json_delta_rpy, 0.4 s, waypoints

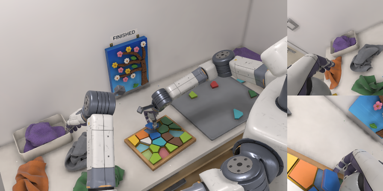R 599 -102 61, -14 6 -99, 91 -38 -16, 26, tips 15 19 124, 15 74 126, 6 45 63, -10 43 56, -22 42 51. L 564 284 358, 0 0 -100, -100 0 0, 96, tips 15 12 123, 21 -106 124, 4 -106 125, -12 -107 122, -28 -104 102. Base. Camera 13 650 1028, 49 -59 -63, -79 -61 -5

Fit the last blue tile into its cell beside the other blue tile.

{"right": {"position": {"x": 4.1, "y": 4.7, "z": -5.6}, "rotation": {"roll": -0.5, "pitch": 0.1, "yaw": -3.9}, "grip": 0.11, "thumb": {"thumb_x": 0.8, "thumb_y": 12.2, "thumb_z": -2.1}, "index": {"index_x": 1.2, "index_y": -12.1, "index_z": -2.0}, "middle": {"middle_x": 0.0, "middle_y": 0.1, "middle_z": 0.0}, "ring": {"ring_x": -0.2, "ring_y": -0.5, "ring_z": 0.5}, "little": {"little_x": 0.6, "little_y": -0.8, "little_z": 0.6}}, "left": {"position": {"x": -0.1, "y": -0.1, "z": 0.1}}, "base": {"forward": 0.0, "left": -0.1, "turn_left": 0.0}}
